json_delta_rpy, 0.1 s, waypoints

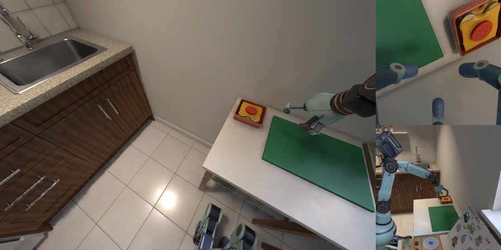R 532 40 150, 46 14 -87, 68 57 45, 61, tips 0 -38 140, 33 19 140, -33 19 140. Base. Camera 66 246 514, 49 29 -82, 50 -86 0

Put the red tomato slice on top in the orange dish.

{"done": true}
